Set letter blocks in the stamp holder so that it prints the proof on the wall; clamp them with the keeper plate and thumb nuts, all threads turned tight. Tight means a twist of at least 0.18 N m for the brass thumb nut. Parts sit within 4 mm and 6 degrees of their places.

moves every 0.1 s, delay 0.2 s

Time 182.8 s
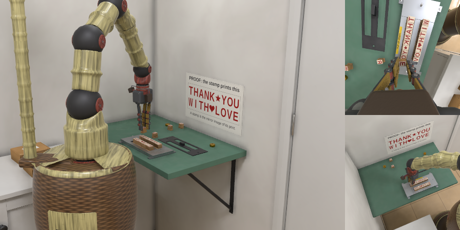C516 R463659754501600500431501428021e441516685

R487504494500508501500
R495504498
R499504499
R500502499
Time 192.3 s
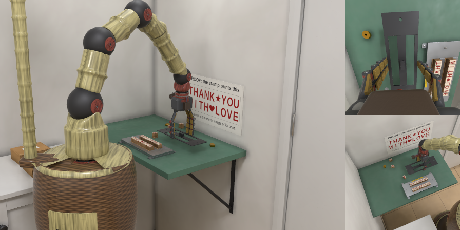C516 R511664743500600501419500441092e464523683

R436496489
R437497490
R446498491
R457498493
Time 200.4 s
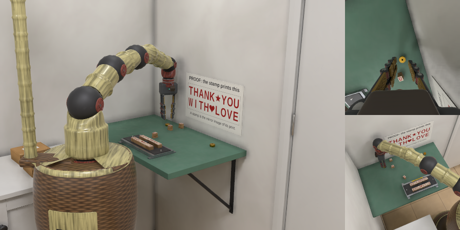C516 R496664823499600500595501531036e459571727

hold
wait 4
R497498497
hold
hold
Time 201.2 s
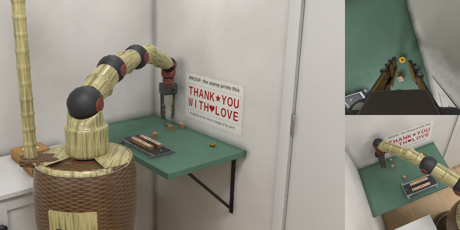C516 R496664823499600500595501531036e459571727

R499497498
hold
R499498498
R499505498
R499514498
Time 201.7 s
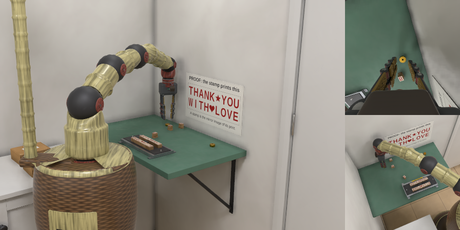C516 R496664823499600500595501531036e459571727

R499519498
R498519498
R498513498
R498508498
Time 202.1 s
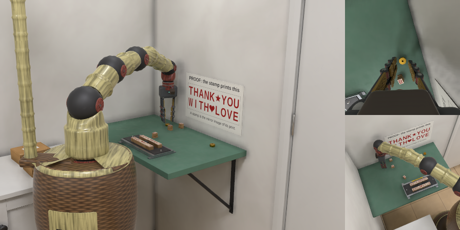C516 R496669823499600500595501531036e459574728

R499502498
R499500498
hold
hold
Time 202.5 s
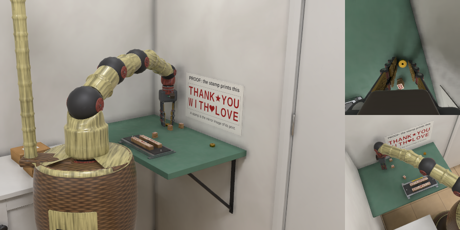C516 R496674823499600500595501531036e459576728

R499497498500500500483
hold
hold
hold
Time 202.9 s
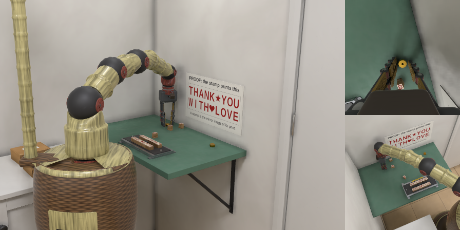C516 R496674823499600500595501531036e459576728

hold
hold
hold
hold
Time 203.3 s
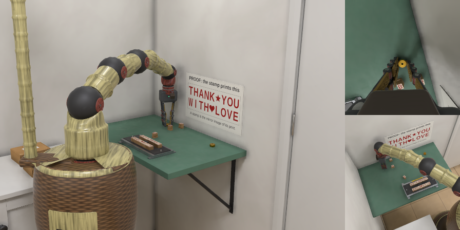C516 R496674823499600500595501531025e459576728

R498498499500500499492
hold
hold
hold
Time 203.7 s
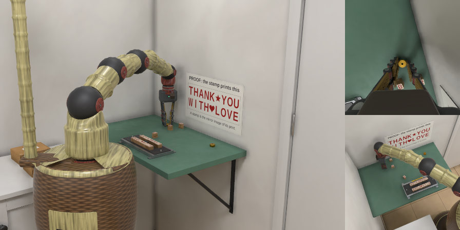C516 R496674823500600500595500531025e459577728

hold
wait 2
R499484498
R498471497500499500500
R494465491501493500500
